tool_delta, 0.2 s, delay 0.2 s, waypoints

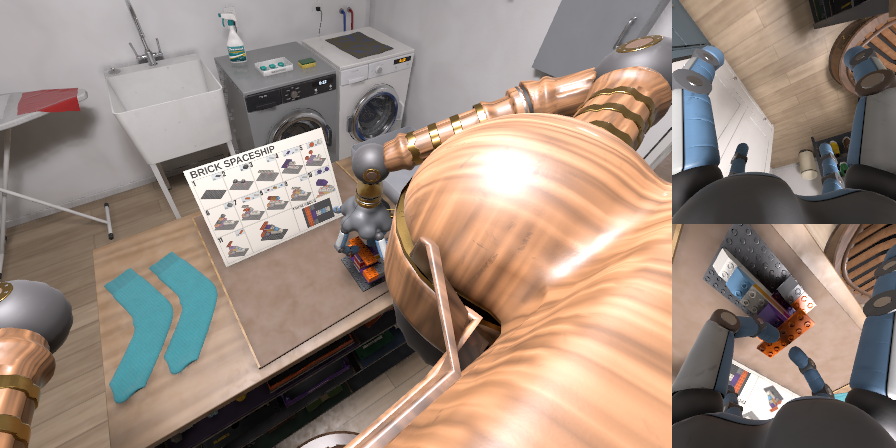R 75 679 514, 0 100 0, -87 0 -49, 26, tips 0 -22 163, 142 0 161, 0 23 163, -146 0 157. L -705 598 -107, 0 100 0, 65 0 76, 195, tips 0 110 179, 110 0 179, 0 -110 179, -110 0 179. Base. Head -50 48. Camera 1665, 0 75 66, 100 0 0

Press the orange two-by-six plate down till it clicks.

R500500498499500499477t500513500i504500496m500489500r500500501 L500500500500500500500 B500500500
